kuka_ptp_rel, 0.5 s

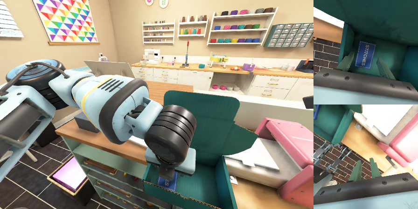R joints 147 55 -83 121 116 -105 20, 400 -238 1022, 1 0 -100, 77 -64 0, 24. L joints 143 22 -97 124 91 -84 102, 414 47 909, 26 1 -97, 1 -100 -1, 68. Torso joints 314. Base. Head 18 30. Camera 229 28 1239, 82 27 -50, 31 -95 0

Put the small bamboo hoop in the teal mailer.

R: PTP_REL {A1 0.07, A2 -0.12, A3 0.03, A4 -0.12, A5 0.05, A6 -0.07, A7 0.02}
L: PTP_REL {A1 6.00, A2 12.01, A3 6.90, A4 -1.21, A5 14.89, A6 -6.84, A7 -12.62}
